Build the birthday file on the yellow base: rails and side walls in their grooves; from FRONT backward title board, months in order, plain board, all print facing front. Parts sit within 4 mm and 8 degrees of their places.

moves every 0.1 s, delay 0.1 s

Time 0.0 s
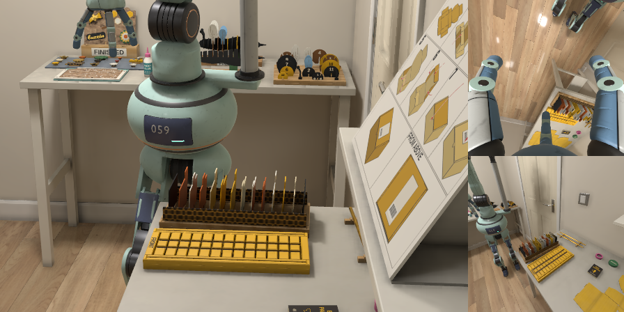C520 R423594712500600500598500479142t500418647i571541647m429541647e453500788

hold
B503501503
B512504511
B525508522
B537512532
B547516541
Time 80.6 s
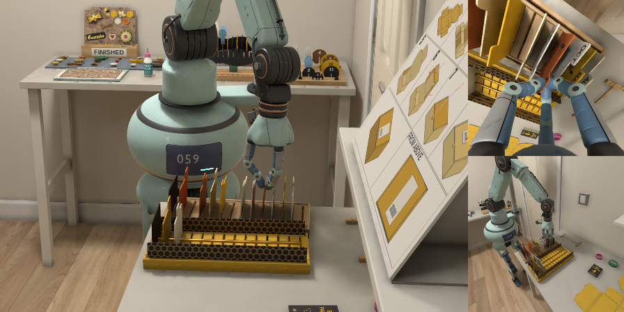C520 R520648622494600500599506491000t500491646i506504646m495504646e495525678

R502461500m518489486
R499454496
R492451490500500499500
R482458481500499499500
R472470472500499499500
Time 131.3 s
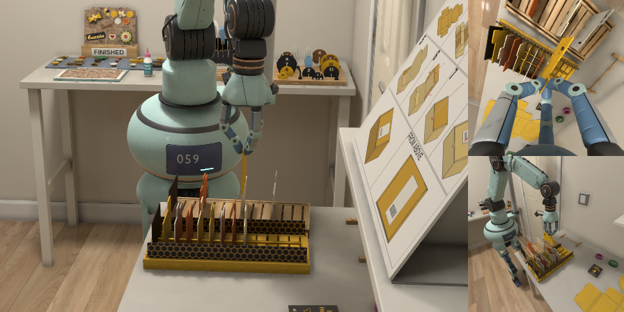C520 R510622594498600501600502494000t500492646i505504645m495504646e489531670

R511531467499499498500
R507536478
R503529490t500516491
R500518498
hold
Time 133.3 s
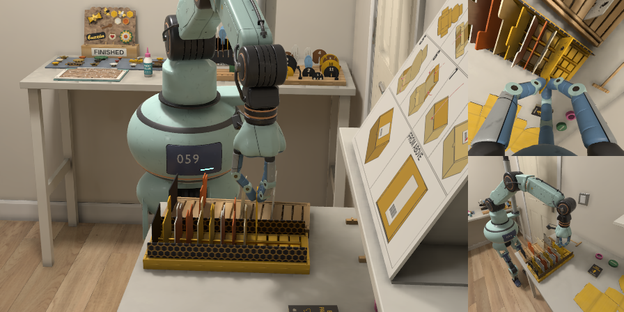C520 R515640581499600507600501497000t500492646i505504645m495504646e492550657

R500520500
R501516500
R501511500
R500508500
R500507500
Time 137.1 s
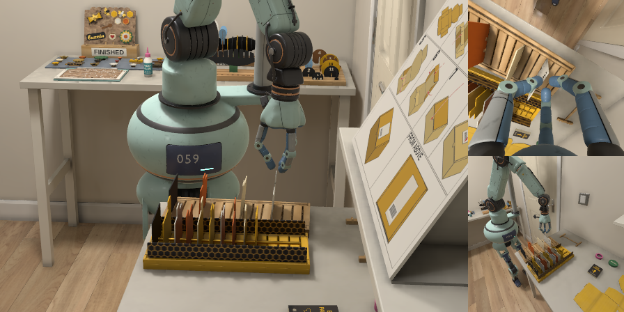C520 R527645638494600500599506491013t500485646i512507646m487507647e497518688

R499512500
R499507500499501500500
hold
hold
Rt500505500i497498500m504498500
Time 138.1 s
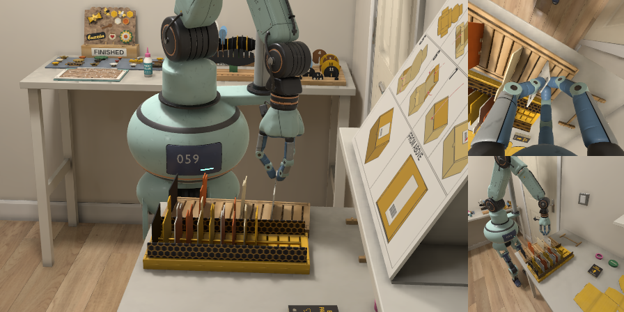C520 R527649638494600500599506490004t500490647i509506647m491506648e498520685

Rt500505497i496497497m505496496
Rt500513494i488493492m512492491
Rt500518491i481489487m518489486
Rt500517491i481489487m518488486
R500498500
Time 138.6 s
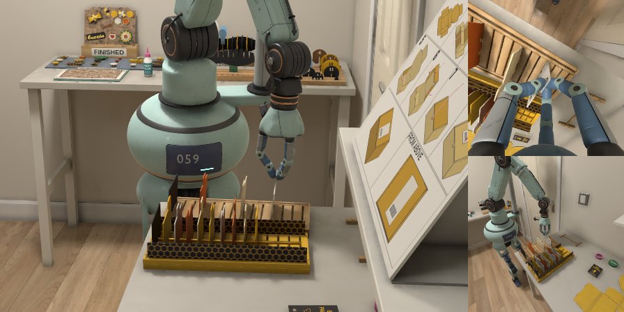C520 R527649638494600500599506490000t500492646i506505645m495505646e498520685

R501491500i483489487
R501483498m518488486
R500472491500499499500
R498467482
R495474467500499499500
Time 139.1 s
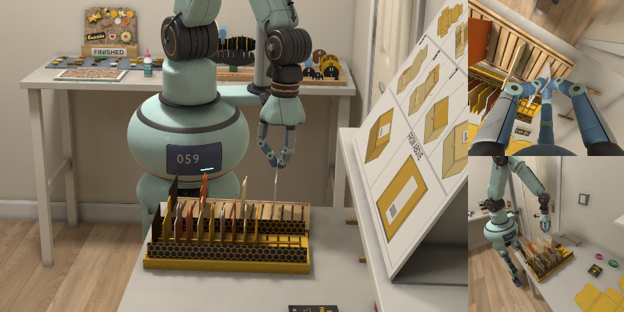C520 R527638634495600500600505491000t500492646i506505645m495504646e495516689

R493488455500499498500
R491496448500498498500
R490499447500498498500
R490501449499498498500
R491502454
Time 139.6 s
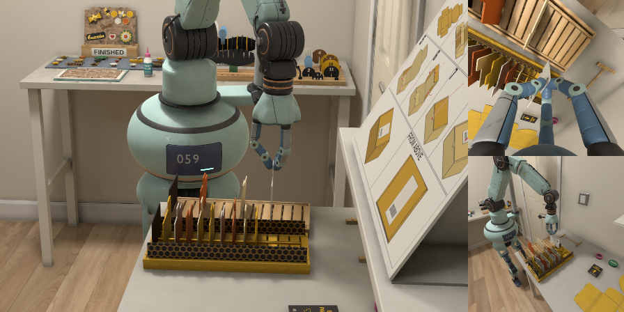C520 R523635611499600500600501494000t500492646i506505645m495504646e494523679

R494506467499499499500
R497510482
R499508493
hold
hold
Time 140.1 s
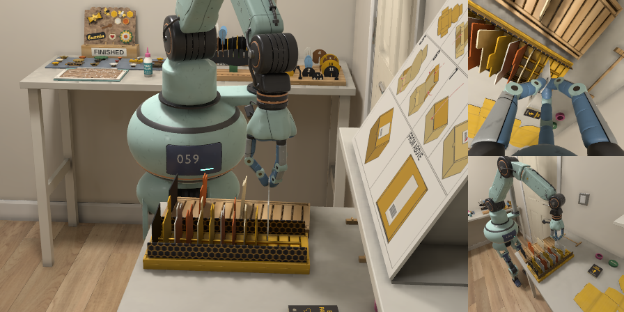C520 R521638598500600500600500495000t500492646i506505645m495504646e494532670

hold
R500507500499500500500
R500514500498500500500
R500519501498500500500
R500520501
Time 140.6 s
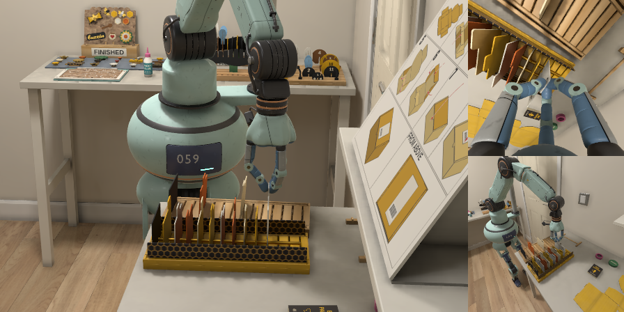C520 R521642598500600498600500495000t500492646i506505645m495504646e494533669

R500516500
R500510499
R500508500
R500507500
R500504500
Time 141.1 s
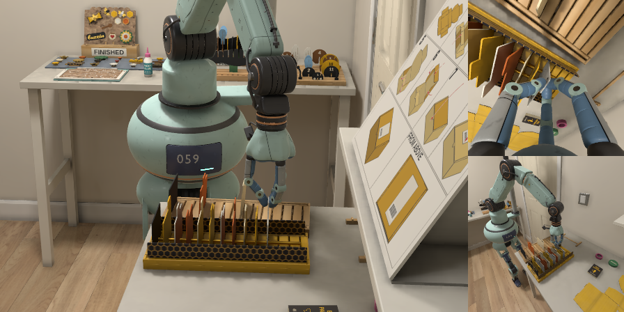C520 R521649598500600497600500495000t500492646i506505645m495504646e495536667

hold
R500501500m517489488
hold
Rt500512493i487491491m513492491
Rt500504498i495497497m505497497
Rt500499500i501500500m499500500
Rt500497500i503501500m497501500
Rt500495500i504502500m496502500
Rt500495500m494502500
Rt500496500i504501501
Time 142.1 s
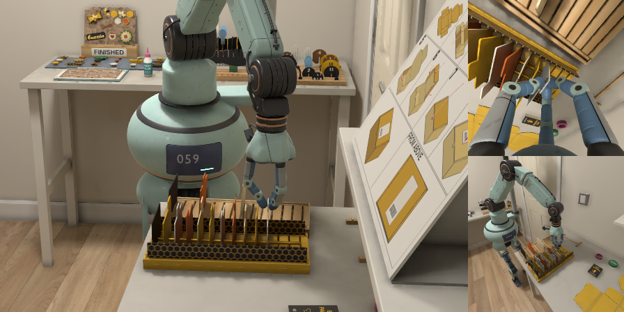C520 R521650598500600497600500495005t500488646i509506645m492506646e495536667

Rt500498500
R500498500
R500490500
R498483503
R488483514501500501500
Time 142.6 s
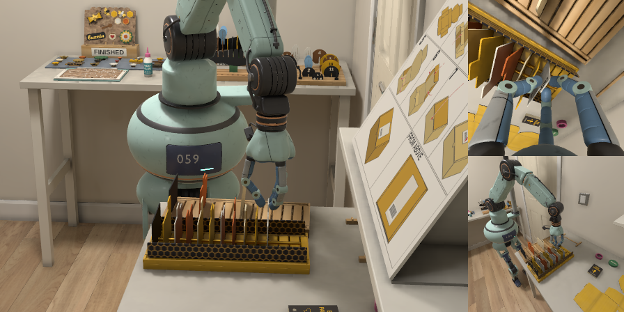C520 R521648598500600497600500495013t500485646i512507646m488508646e495536667

R476488527501501502500
R468494535501501502500
R465498539501502502500
R465499539
R464499540502501502500
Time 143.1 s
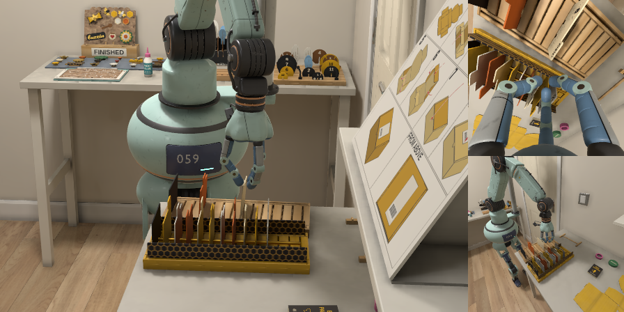C520 R508643612497600498600502494013t500485646i512507646m487508646e488524677

R464500540502502502500
R467500536502502502500
R475502527501501502500
R485503517
R493503508501500501500
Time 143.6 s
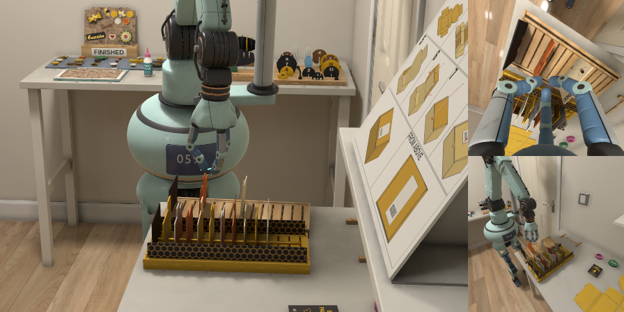C520 R490643631495600499599505491013t500485646i512507646m487508646e481514688

R498501502
hold
hold
R500506499
R499512499
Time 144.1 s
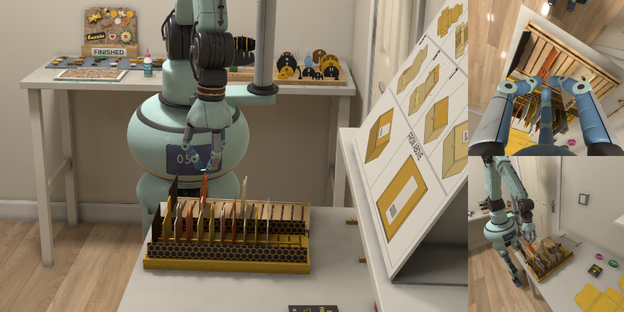C520 R488643633494600500599506491013t500485646i512507646m487508646e480514688

R499514499
R499512500
hold
R500502500
hold
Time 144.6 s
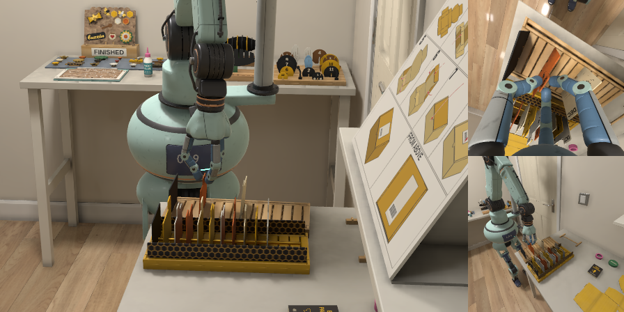C520 R487649633494600500599506491013t500485646i512507646m487508646e481516684

hold
Rt500505500i496498500m504497500
hold
Rt500505500i496498500m504497500
Rt500505500i496498500m505497500
Rt500499500i496497500
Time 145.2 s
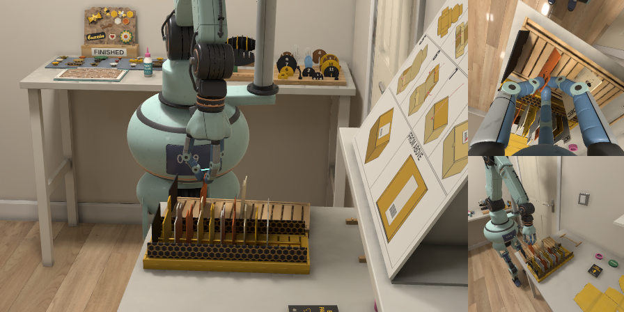C520 R488649633494600500599506491005t500489647i509506647m491505647e481516684

Rt500499500i496497500m500500499
Rt500505498i496497498m504497497
Rt500512495i489494492m512493492
Rt500517491i483490486m519489487
Rt500517490i481488485m520488485
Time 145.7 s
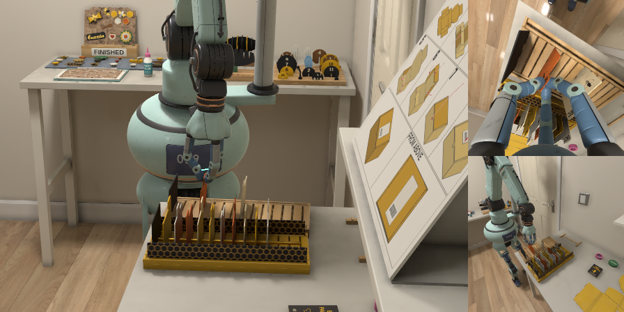C520 R488649633494600500599506491000t500491647i506504646m494504646e481516684

R500499500t500516491m519488486
R500491500
R501481500
R503467500
R505456498
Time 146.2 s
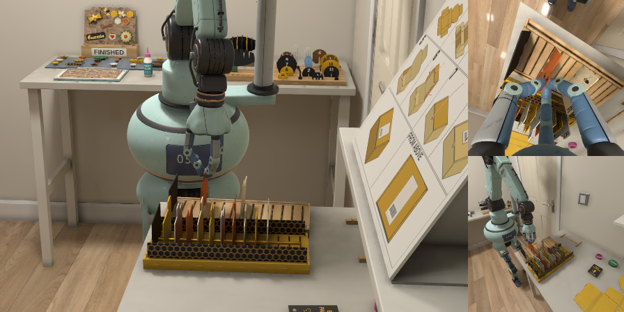C520 R488643633494600500599506491000t500492646i505504646m494504646e480513690

R511452490
R519457480500500499500t500516491
R527471469500499498500
R532483461
R534494457500498498500
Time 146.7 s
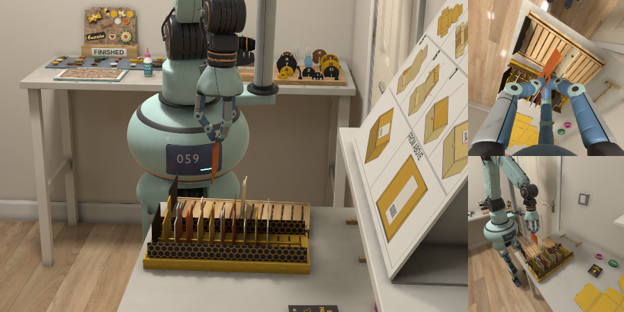C520 R498622623496600500600504492000t500492646i505504646m494504646e482512691

R534499457500498498500
R535501457500498498500
R535501458499499498500
R534502457499499498500
R532506460499499498500
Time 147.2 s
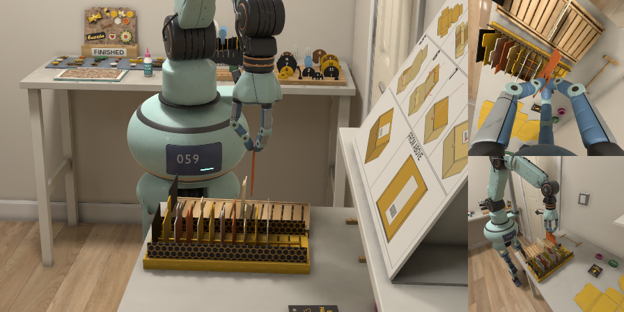C520 R515622602498600500600502494000t500492646i505504646m494504646e490524677

R523523471499499498500
R512538484
R505537493
R501526498
R500513501
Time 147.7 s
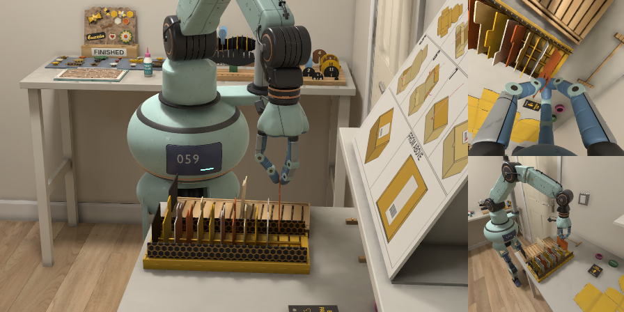C520 R526636589500600500600500496000t500492646i505504646m494504646e497540664

hold
R500500500
hold
R500501500
R500507500499500500500
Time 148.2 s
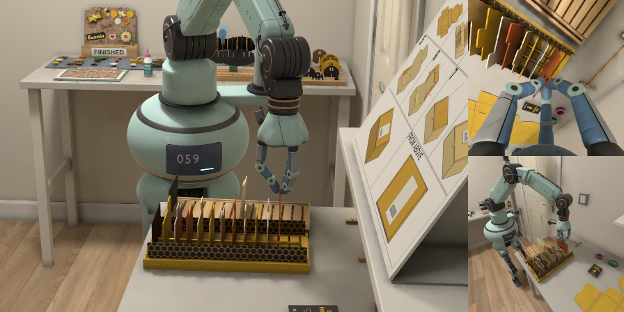C520 R526638589500600500600500496000t500492646i505504646m494504646e497540664

R500513500498500501500
R500518500
R500519500
R499515500
R499511500
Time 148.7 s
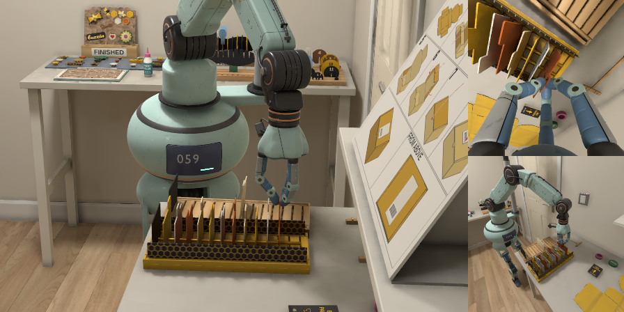C520 R526645589499600498600501496000t500492646i505504646m494504646e498543663

R500508500
R500507500
R500504500
hold
hold
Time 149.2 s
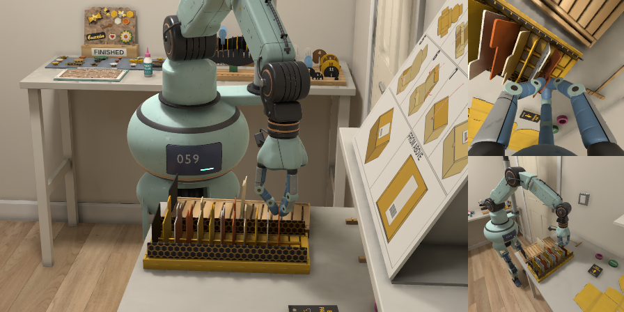C520 R526649589499600498600501496000t500492646i505504646m494504646e498545662

Rt500511494i485491489m515491490
Rt500504498i495497497m505497497
Rt500499500i501500500m499500500
Rt500497500i503502500m497502500
Rt500495500i504502500m496502500
Rt500495499i505502500m495502500
Rt500497500
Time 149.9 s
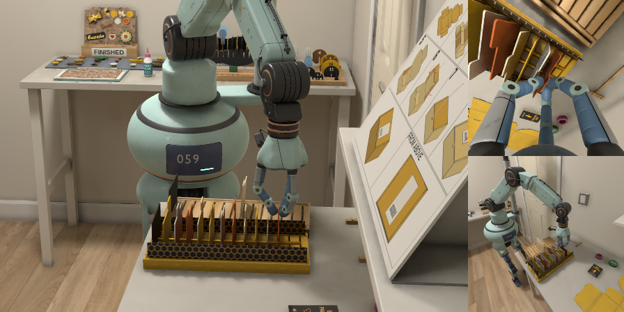C520 R526649589499600498600501496009t500486646i509506646m490506646e498545662

Ri503501500
R500498500
R500490500
R499482503i501500501m499500501
R492483519
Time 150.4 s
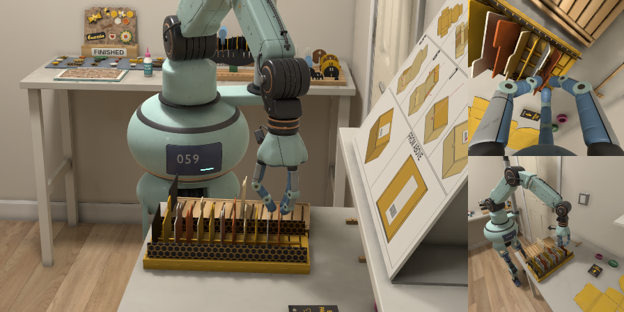C520 R526647589499600498600501496013t500485647i512507646m488507646e498544662

R484488536501501502500
R479493546501502503500
R478498550501503502500
R477500550502502502500
R478501547502502503500
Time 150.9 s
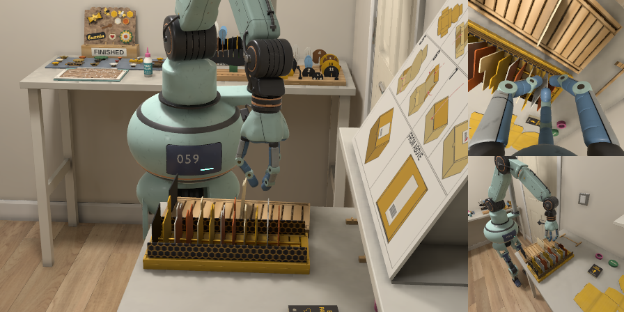C520 R515642613496600499600504493014t500485647i513507647m487507647e492525677

R484502536
R490503523501501501500
R495503511
hold
hold
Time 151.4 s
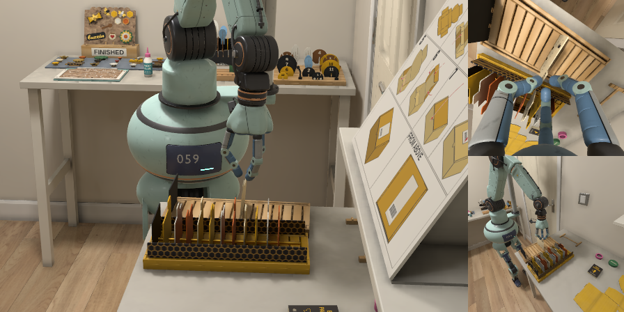C520 R509643624494600500599506491014t500485647i513507647m487507647e489519682

hold
R500506500500500501500
R500512499
R500514499
R499512500501500500500
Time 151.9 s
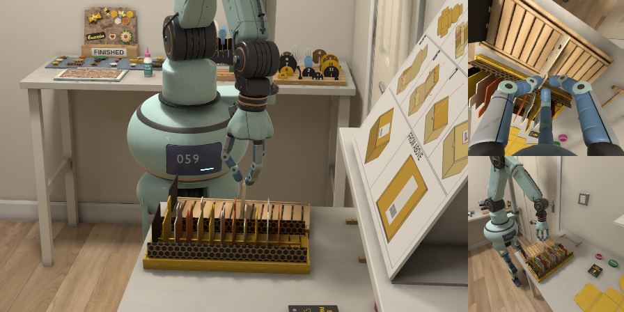C520 R509647624493600500599507491014t500485647i513507647m487507647e490521681

hold
R500502500
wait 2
Rt500505500i495497500m505497500
hold
Rt500505500i495497500m505497500
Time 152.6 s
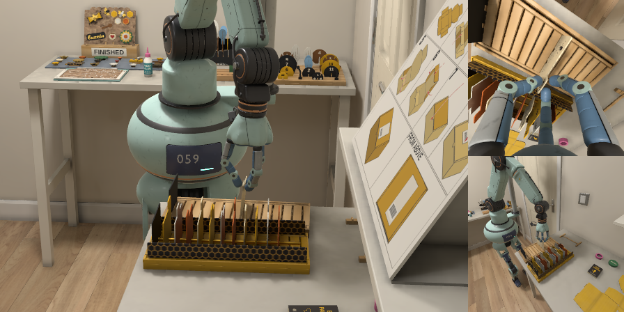C520 R509649624493600501599507491012t500486647i512507647m488507647e491523679

Rt500505500i494497499m506497499
Rt500501500i498499499m502499499
Rt500506496i491495494m509495494
Rt500512493i485490489m516490489
Rt500516490i481488485m519488485
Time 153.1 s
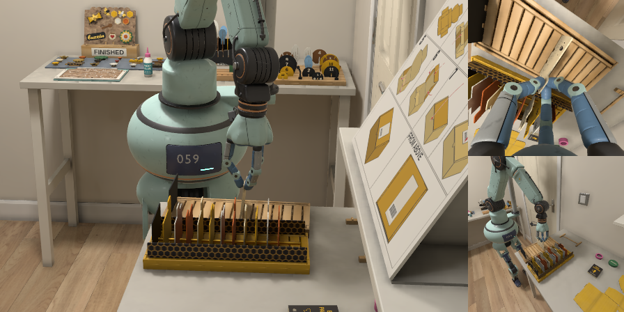C520 R509649624493600501599507491002t500490647i507505647m493505647e491522679

R500495500
R501486500m518489486
R502473500i482489487m518489487
R503460499
R506453494
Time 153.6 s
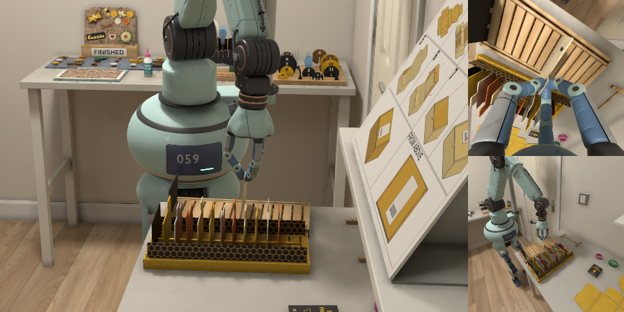C520 R510640624493600501599507491000t500491646i506504645m495504645e489518685

R510452486500499500500
R514460473500499499500
R519473460500499498500
R522487452500499498500
R523497449500498497500
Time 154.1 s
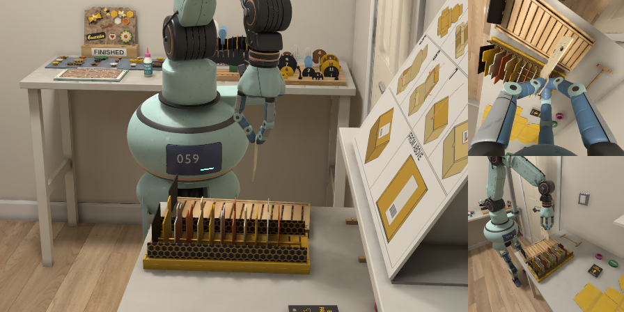C520 R518620610495600500600505492000t500491646i506504645m495504645e491521681

R522504450
R522510451499499497500
R520521457499498497500
R514536467
R509540479
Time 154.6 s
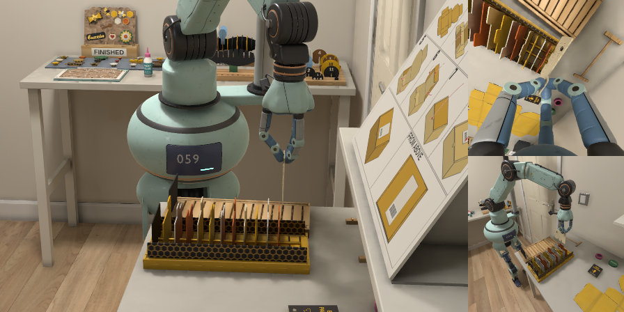C520 R529624587499600501600501495000t500491646i506504645m495504645e498539665

R504533490
R501520497
R500510500499500499500
hold
hold
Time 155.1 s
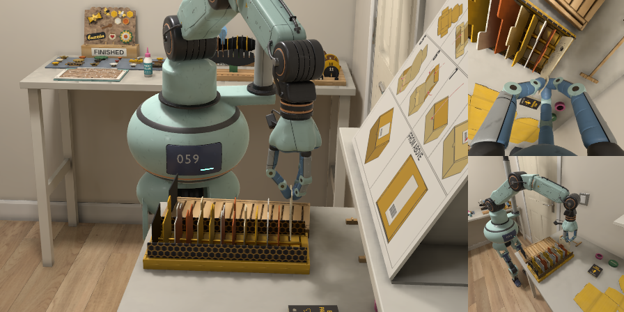C520 R532638582500600500600500496000t500491646i506504645m495504645e500550659

R499507500
R499514500501500500500
R499519500
R500519499
R500516500
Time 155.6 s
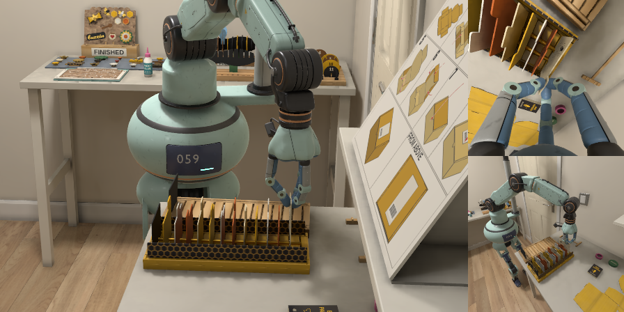C520 R531643582500600501600500496000t500491646i506504645m495504645e500552658

R500511500
R500508500
R500507500
R500504500
hold
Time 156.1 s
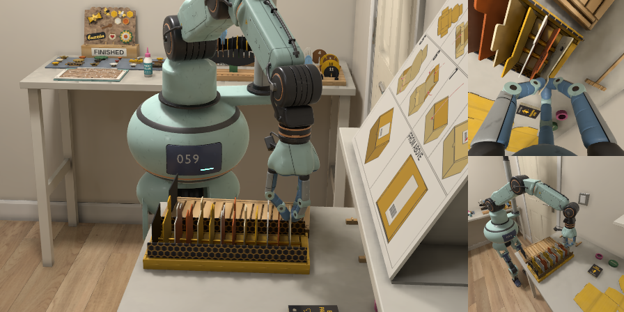C520 R531649582500600501600500496000t500491646i506504645m495504645e501555657

hold
R500500500t500511494i486492491m514492491
Rt500504498i495497497m505497497
Rt500499500i501500500m499500500
Rt500497500i503501500m497501500
Rt500496500i503502500m497502500
hold
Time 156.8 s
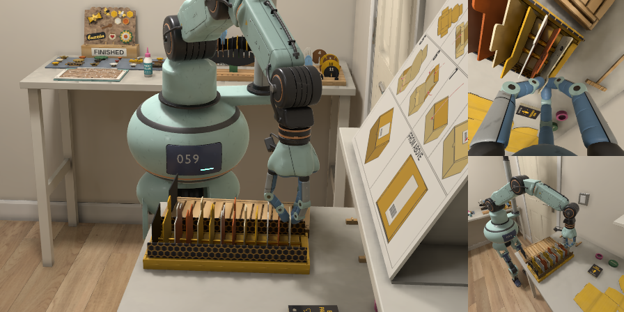C520 R531649582500600501600500496004t500488646i508505646m492505646e501555657

Ri502501500m498501500
Ri503501500m497501500
R500499500m497501500
R500491500i503501501
R498482502m498501501
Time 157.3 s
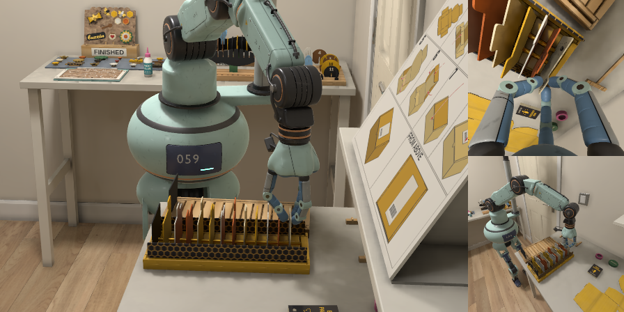C520 R531648582500600501600500496011t500486646i511507646m488507646e500555657

R487480512
R474484524500501501500t500499500
R465491533
R462497536500501501500
R461500537
